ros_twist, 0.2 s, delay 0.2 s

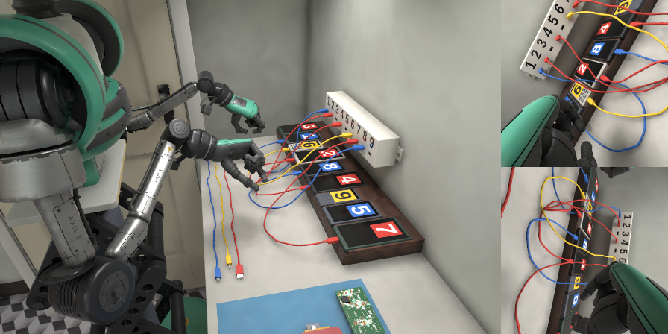R 365 -58 977, 51 -56 -65, 74 67 0, 11, tips 15 28 125, 15 65 125, 6 44 74, -10 40 66, -22 39 59. L 428 262 946, 17 22 -96, -90 42 -7, 6, tips 18 -32 106, 18 -62 108, 6 -43 74, -10 -41 65, -21 -39 60. Base. Camera 209 -687 1418, 18 83 -52, 97 -25 -6

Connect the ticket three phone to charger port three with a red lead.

right_twist: {linear: {x: -0.056, y: -0.118, z: -0.025}, angular: {x: -0.09, y: -0.02, z: -0.70}}
right_gripper: {position: 0.012}
right_thumb: {thumb_x: 0.000, thumb_y: 0.000, thumb_z: 0.000}
right_index: {index_x: 0.000, index_y: 0.000, index_z: 0.000}
right_middle: {middle_x: 0.000, middle_y: 0.000, middle_z: 0.000}
right_ring: {ring_x: 0.000, ring_y: 0.000, ring_z: 0.000}
right_little: {little_x: 0.000, little_y: 0.000, little_z: 0.000}
left_twist: {linear: {x: -0.034, y: 0.062, z: -0.044}, angular: {x: 0.07, y: 0.08, z: 0.36}}
left_gripper: {position: 0.006}
left_thumb: {thumb_x: 0.000, thumb_y: 0.000, thumb_z: 0.000}
left_index: {index_x: 0.000, index_y: 0.000, index_z: 0.000}
left_middle: {middle_x: 0.000, middle_y: 0.000, middle_z: 0.000}
left_ring: {ring_x: 0.000, ring_y: 0.000, ring_z: 0.000}
left_little: {little_x: 0.000, little_y: 0.000, little_z: 0.000}
cmd_vel: {linear: {x: 0.000, y: 0.000}, angular: {z: 0.00}}
